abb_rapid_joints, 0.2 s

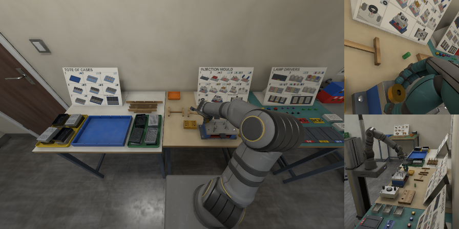R joints -141 -21 -136 118 -70 44 101, 488 -69 93, -1 0 -100, 65 -76 -1, 34, tips 13 16 104, 20 62 105, 6 63 105. Torso joints 554. Base. Head 0 48. Camera 18 159 675, 67 0 -74, 0 -100 0
MoveAbsJ [-140.6,-20.5,-136.1,117.7,-69.7,44.3,101.2], vmax, fine, tool0;
g_MoveTo 34.3;
Set_thumb [12.7,15.6,104.3];
Set_index [20.1,62.4,105.0];
Set_middle [5.7,62.5,104.8];
Set_torso [554.2];
Set_base [0.0,0.0,0.0];
Set_head [0.0,48.0];

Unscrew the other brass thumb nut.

MoveAbsJ [-144.1,-37.2,-128.6,101.5,-67.6,78.4,127.7], vmax, fine, tool0;
g_MoveTo 34.4;
Set_thumb [12.0,16.2,104.2];
Set_index [19.8,62.5,105.0];
Set_middle [5.7,62.5,104.9];
Set_base [0.0,0.1,0.0];
Set_head [0.1,48.1];
